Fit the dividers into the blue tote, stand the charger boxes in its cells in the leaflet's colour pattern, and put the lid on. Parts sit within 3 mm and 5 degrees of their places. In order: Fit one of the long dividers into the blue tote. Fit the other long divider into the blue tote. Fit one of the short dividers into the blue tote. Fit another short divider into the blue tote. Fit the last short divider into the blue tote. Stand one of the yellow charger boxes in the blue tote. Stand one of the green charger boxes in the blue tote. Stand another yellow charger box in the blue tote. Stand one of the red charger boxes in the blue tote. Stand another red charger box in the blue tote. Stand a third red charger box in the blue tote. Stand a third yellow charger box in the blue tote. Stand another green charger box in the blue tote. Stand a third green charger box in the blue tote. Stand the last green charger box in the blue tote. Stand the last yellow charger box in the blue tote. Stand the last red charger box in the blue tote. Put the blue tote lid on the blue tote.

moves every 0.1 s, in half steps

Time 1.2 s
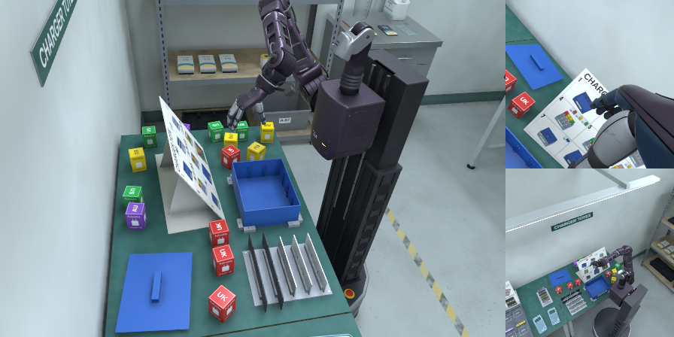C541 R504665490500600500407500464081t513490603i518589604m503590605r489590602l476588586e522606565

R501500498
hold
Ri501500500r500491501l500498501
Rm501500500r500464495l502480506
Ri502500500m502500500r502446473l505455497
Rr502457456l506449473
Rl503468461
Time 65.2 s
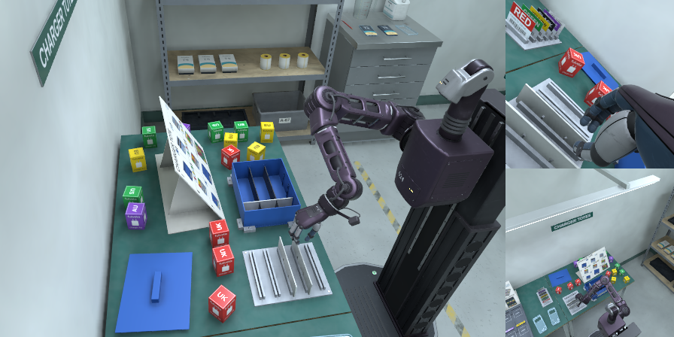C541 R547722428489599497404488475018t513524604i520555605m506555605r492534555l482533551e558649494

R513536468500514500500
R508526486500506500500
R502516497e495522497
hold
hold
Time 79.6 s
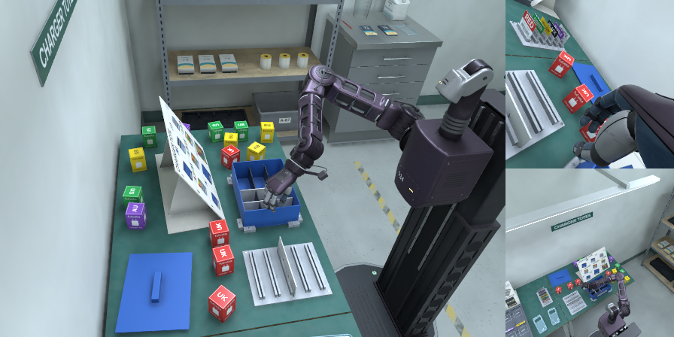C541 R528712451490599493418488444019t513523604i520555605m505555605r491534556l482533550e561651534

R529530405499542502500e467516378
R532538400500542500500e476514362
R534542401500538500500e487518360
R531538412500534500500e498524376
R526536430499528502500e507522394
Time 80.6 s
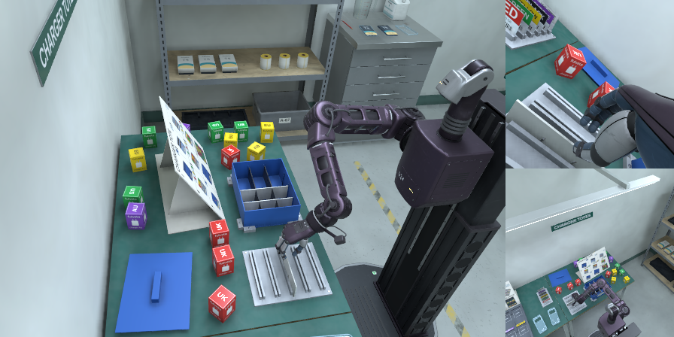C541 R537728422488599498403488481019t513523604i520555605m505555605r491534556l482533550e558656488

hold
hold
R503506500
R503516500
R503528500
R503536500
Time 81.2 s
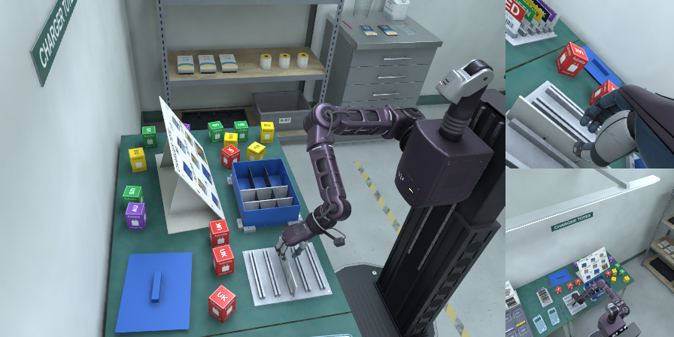C541 R537731422488599498403488481019t513523604i520555605m505555605r491534556l482533550e558658487

R500536500
R502534501t500504500i500496500m500496500
R500522500
R503516500t500504500i500496500m500496500
Rt500504500i500496500m500496500
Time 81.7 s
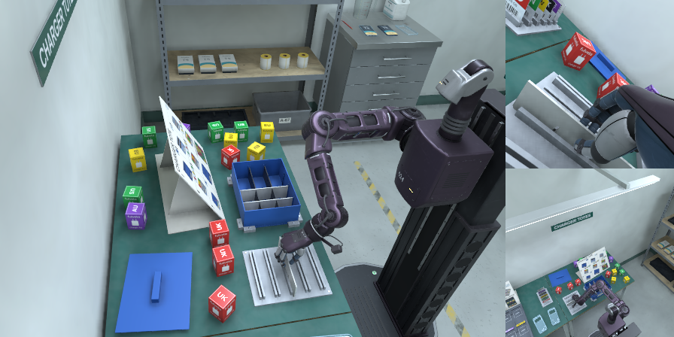C541 R537738422488599498403488481011t513527604i520551605m505551605r491534556l482533550e557664487

Rt500504500i500496500m500496500
Rt500504500i500495500m500496500
Rt500504500i500495500m500496500
Rt500504500i500495500m500496500
Rt500504500i500496500m500496500
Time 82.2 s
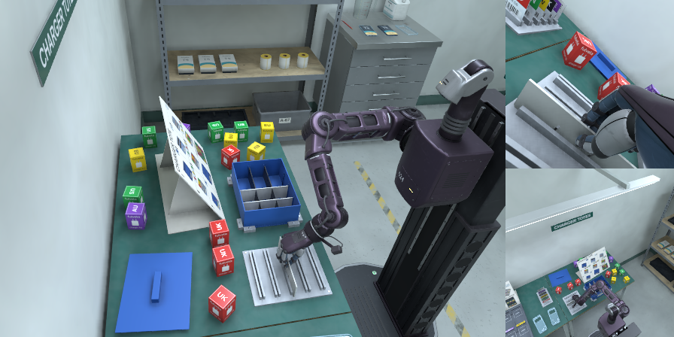C541 R537739422488599498403488481001t513532605i521545606m505546605r491534556l482533550e557664486

Rt500504499i499498499m500499499
Rt501510496i498496498m500497498r500500498l500500499
Rt502516493i498493496m500495496l501500498
Ri498492496m500494496r500500497
R501498498t502515494i498491497m500493497l501501498
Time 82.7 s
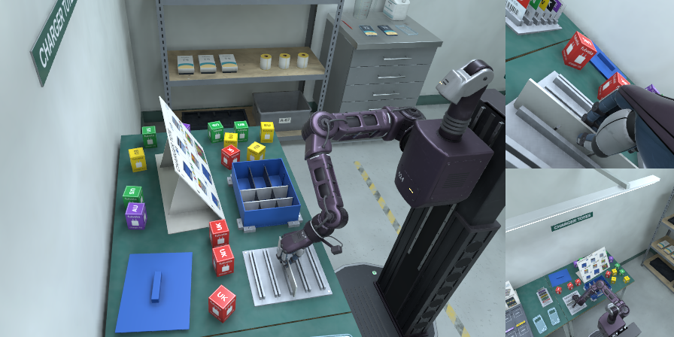C541 R537739422488599498403488481000t513534604i520544605m505545605r491534554l482533548e557664487

R501488498m499493497r500500498l501500498
R503474500r500500498l500500498e502478501
R503450500i497491496r500500498l500500498e504458505
R502428501
R498410513500494500500r500500498l500500498
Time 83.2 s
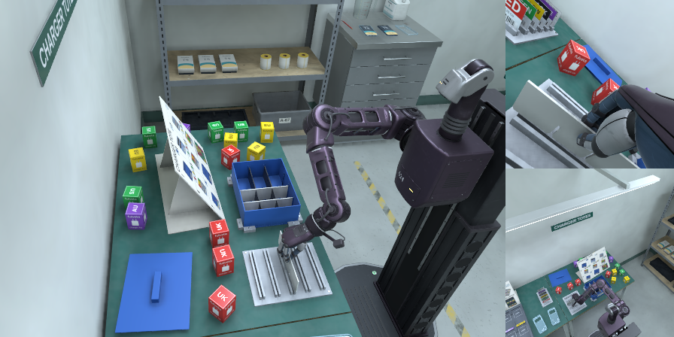C541 R537730422488599497403488481000t513533604i520544605m505545605r492534551l482533545e558657488

R492404531500486500500
R485418556500474500500e500438593
R480444576500464500500r500501498l500501499e502454614
R476470589500458500500e505474631
R476482591500456500500e510490630
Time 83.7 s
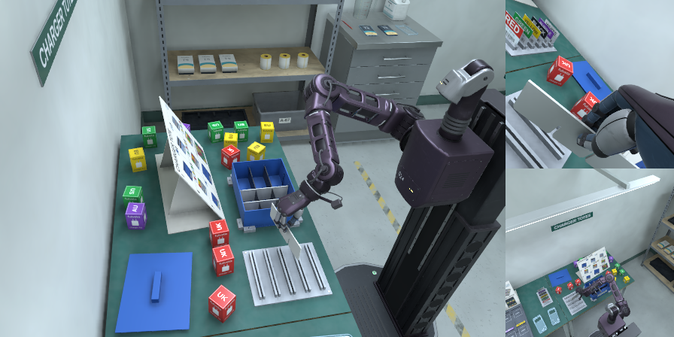C541 R533713436489599494410487459000t513534604i520544605m505545605r492534548l482534543e558645511

R478490590500458500500e519494624
R478490585500460500500
R480492576501464498500
R481492568501466498500e529500577
R484494557500472500500e525508565
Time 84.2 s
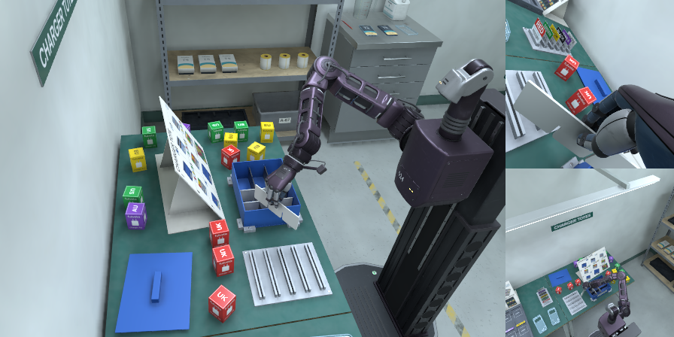C541 R528711457492599491428488431000t513534604i520544605m505545605r492534548l482534543e565644537

R487496545502478501500e518516550
R493496530502486501500e513512534
R496496517500490500500e506512522
hold
hold
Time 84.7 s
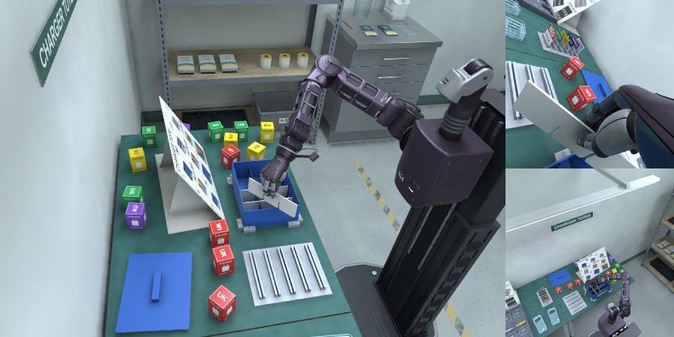C541 R525710465492599490437487423000t513534604i520544605m505545605r492534548l482534543e567647545

R503500500
hold
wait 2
B501499500
R502498497 B507493500
B518483500
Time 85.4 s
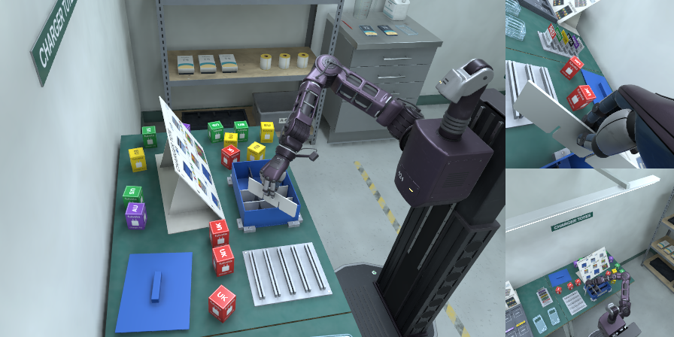C541 R525710465492599490437487423000t513534604i520544605m505545605r492534548l482534543e567647546

B528474500
B533470500
B530473500
B520482500
hold
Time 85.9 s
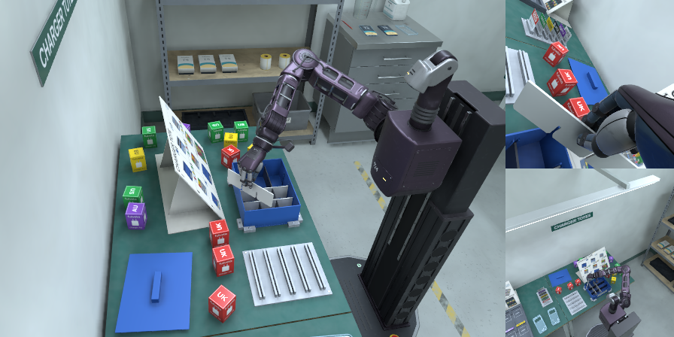C541 R507711476493599490437488423000t513534604i520544605m505545605r492534548l482534543e551647556

hold
Rt501515494i498492497r500501499l500501499
hold
hold
hold
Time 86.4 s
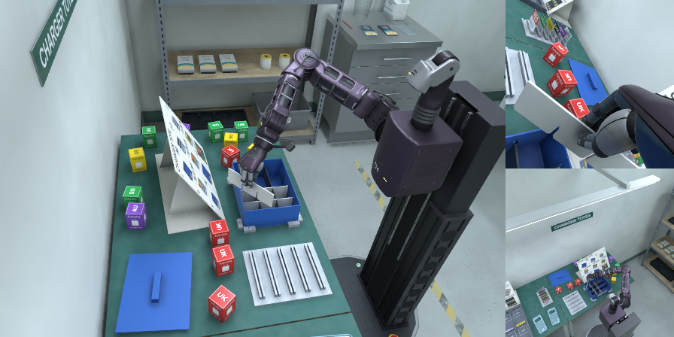C541 R509710475492599490437487423000t512534604i519544606m505545605r492535547l481535542e551647556

hold
hold
R505498503500496500500
R505500511500492500500e506512516
R507500525500484500500e512520531
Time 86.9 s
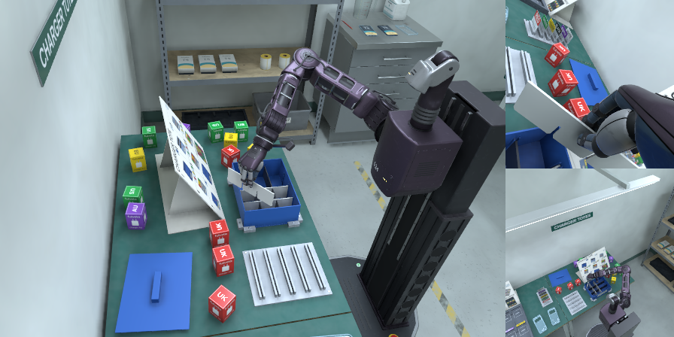C541 R509710476493599490439488422000t512534604i519544606m505545605r492535547l481535542e551648557

R512502535500476500500e518522540
R515502548500468500500
R518502554502462501500
R519502560502458501500
R519502560500458500500
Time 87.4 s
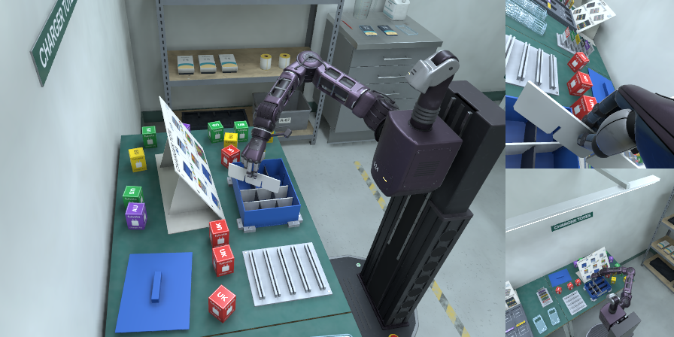C541 R512711487495599489459488409000t512534604i519544606m505545605r492535547l481535542e557655569

R521502560500458500500
R520502561500456500500
R519502560502456501500
R518504557502458501500
R518504554500462500500
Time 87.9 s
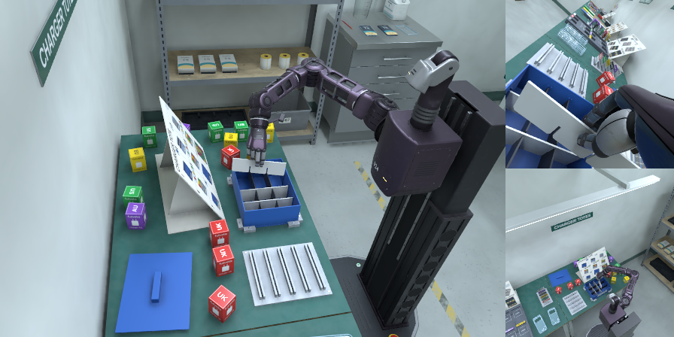C541 R517712504499599487498487401000t512534604i519544606m505545605r492535547l481535542e563664577

R515506548501466498500
R510512537503474500500
R509520526503480500500
R507522515
R504520505e502502501
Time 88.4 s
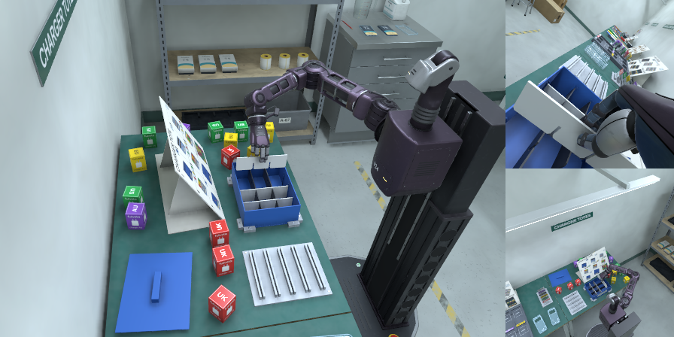C541 R520715512502599488518488402000t512534604i519544606m505545605r492535547l481535542e565667578

Re500498500
hold
hold
hold
R501502498501500498500
R501504498501500496500
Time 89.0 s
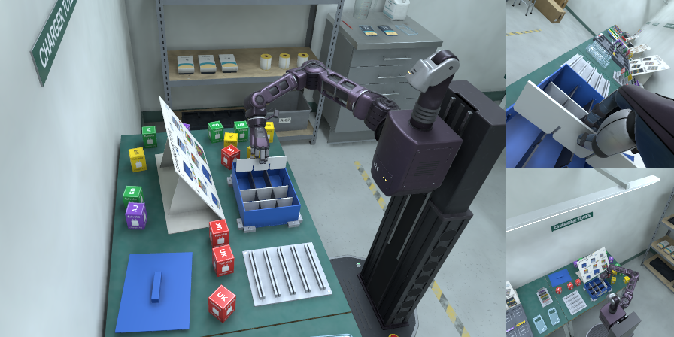C541 R520717513503599488518488402000t512534604i519544606m505545605r492535547l481535542e564667578

R501512498
R501520498500500497500
R501526498
R501524498
R501520498
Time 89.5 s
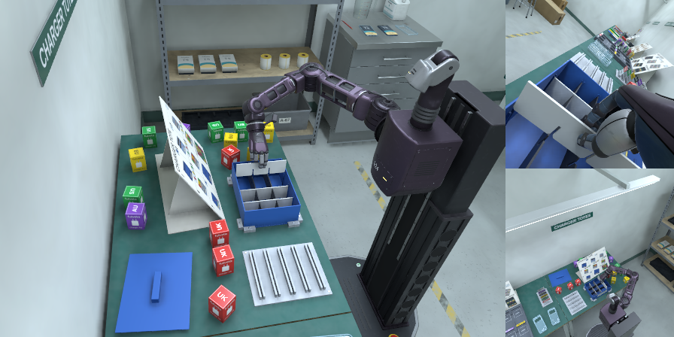C541 R520722513505599488518487402000t512534604i519544606m505545605r492535547l481535542e563669577

R501516498
R501512498
R501508498
hold
R504502498
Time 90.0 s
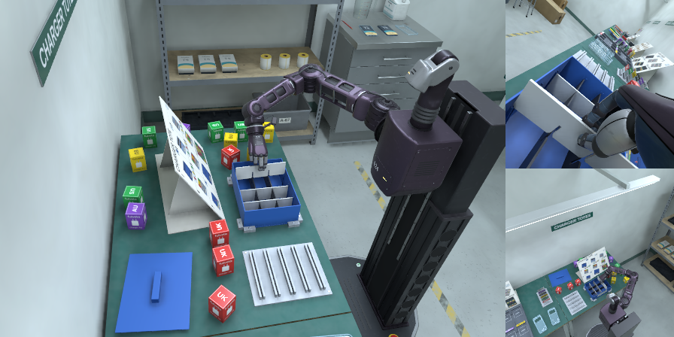C541 R519725513505599488518487402000t512534604i519544606m505545605r492535547l481535542e563670577

hold
hold
R503500500
R503496500
R503490500
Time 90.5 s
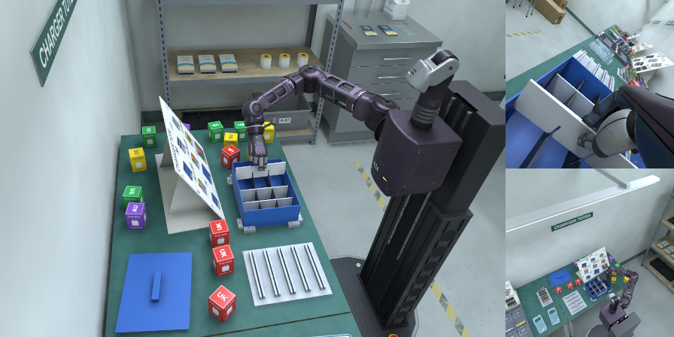C541 R519725513505599488518487402000t512534604i519544606m505545605r492535547l481535542e563670577

R504486498
R501488498
R501496498
R501504498
R502508497
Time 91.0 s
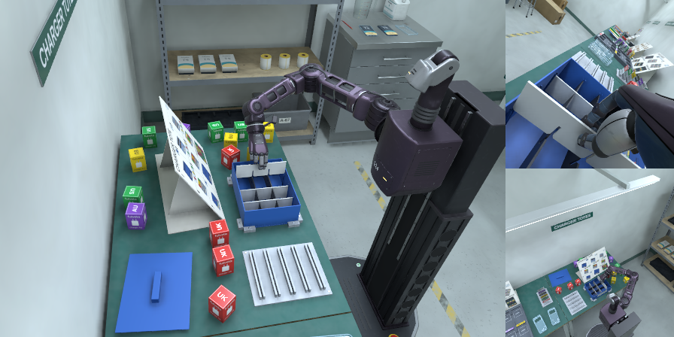C541 R520724513505599488518487402000t512534604i519544606m505545605r492535547l481535542e563669577

R501510498
R501508498
hold
hold
hold
R503510500500502500500
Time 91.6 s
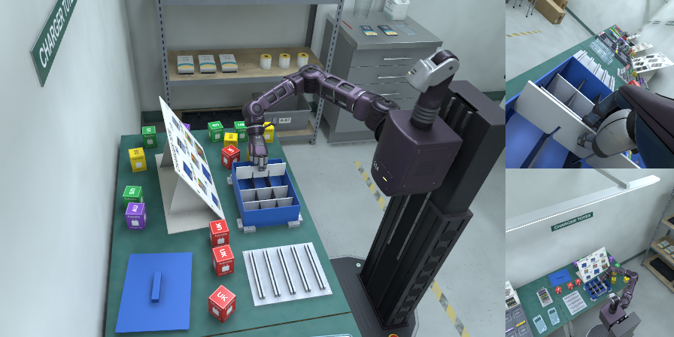C541 R519725513505599488518487402000t512534604i519544606m505545605r492535547l481535542e563670577

R503522500
R501530498e497506498
R501534498e493504495
R501534498
R501534498
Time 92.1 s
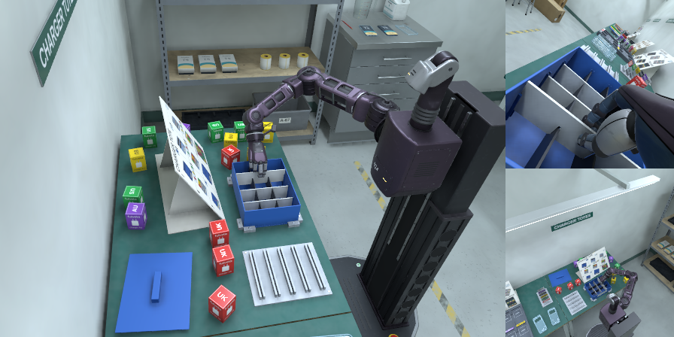C541 R520733513505599488517487402000t512534604i519544606m505545605r492535547l481535542e562672576

R501528498
R501524498
R501518498
R501512498t502511496i499493497m500495498r500501500
R502506497t501504499i500498499m500498499
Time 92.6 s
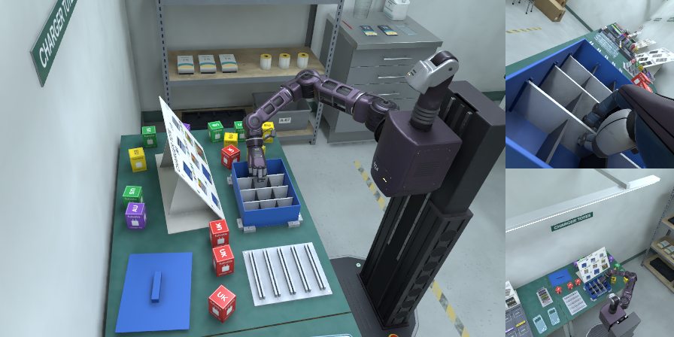C541 R519739513505599488517487402000t512533604i520544606m505545605r492536547l481535542e561675575

R502504497t500499500i500501500m500501500r500499500
Rt500497500i500503500m500503500r500499500
Rt500495500i500505500m500505500
Rt500493500i500509500m500507500r500499503l501498502
Rt500495500i500507500l501498504
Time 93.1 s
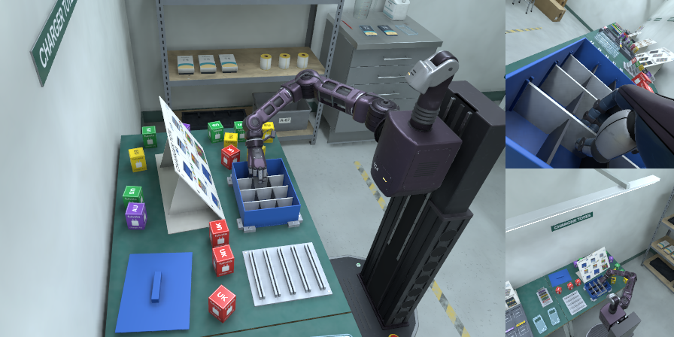C541 R519739512505599488517487402012t512527604i520551606m505551605r492534548l482534543e561675575

Ri500504500r500499506l500499503
R502494501l500499505
R503484500
R503466500t500488500i500511500m501512500r500500502
R501444498t500477500i500523500m501522500r500500502
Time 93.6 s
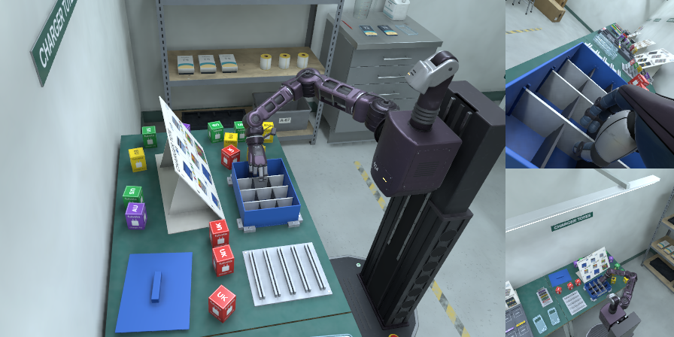C541 R520735513505599488517487402027t512520605i520559606m505559605r492534554l482532549e562674576

R500428507502504501500t500477500i500523500m500520501l500500501
R501420523502514501500m500515500
R500432542502524501500e543470533
R498458558504534501500
R497482566504538501500
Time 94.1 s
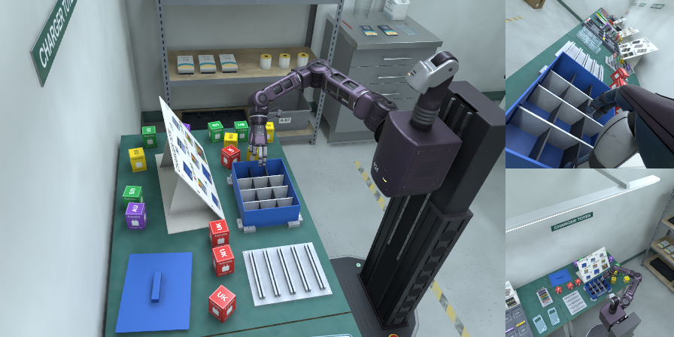C541 R519720520502599489503489401065t512500604i520578606m505578605r492534555l482532550e570667582

R497494569504540501500
R496496568504540501500
R496498568506540499500
R496498568506540499500
R497498566506540502500
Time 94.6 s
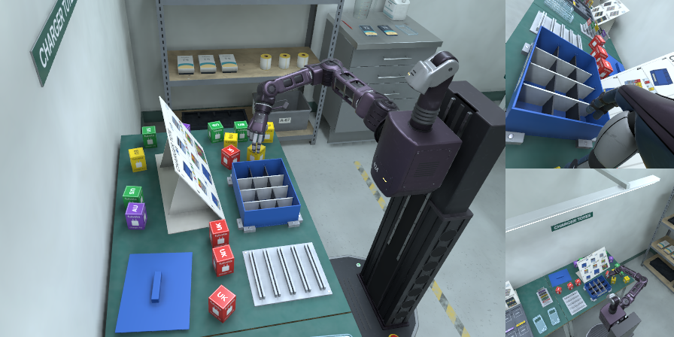C541 R518719538499600493469493405066t512500604i520578606m505579605r492534555l482532550e583669590

R496498564506538502500
R496500556506532499500
R496504546504528498500
R498512538503522500500
R500518524503514500500
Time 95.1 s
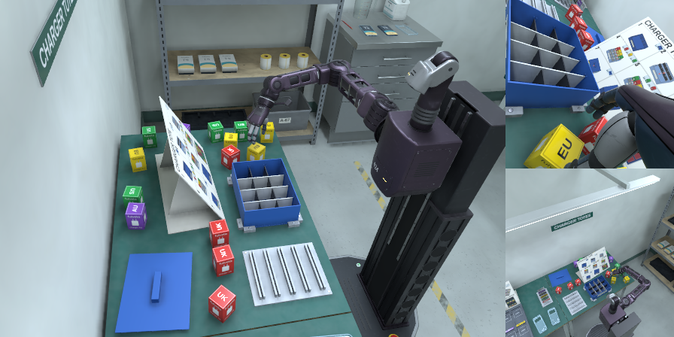C541 R517721553498600497443496418066t512500604i520578606m505579605r492534555l482532550e592671593

R500518510
R500514500
hold
R501502498500502500500
hold
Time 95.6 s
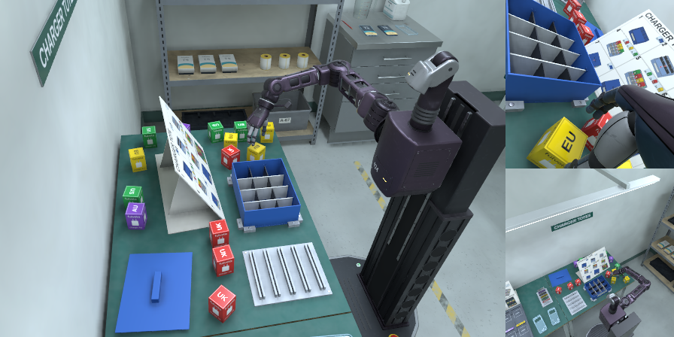C541 R517723553498600497441497419066t512500604i520578606m505579605r492534555l482532550e592672593

hold
R500506497
R500516497
R498528496
R498536496t501506500i500496500m500495500
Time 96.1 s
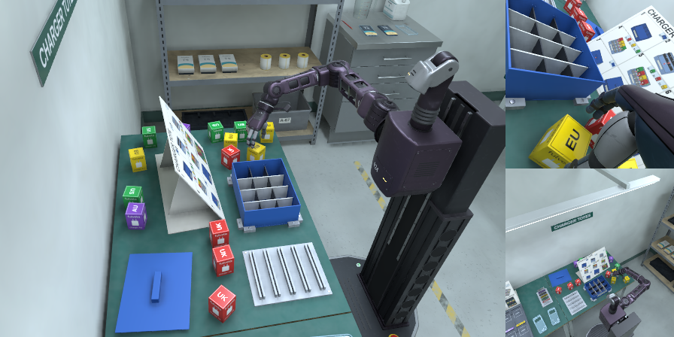C541 R516727553498600497441497419066t512500604i520578606m505578605r492534555l482532550e591672593

R500536497
R501530496m500495500
R502522497t500505500i500496500m500495500
R501514498t500505500m500495500
R501508498t500505500i500496500m500495500
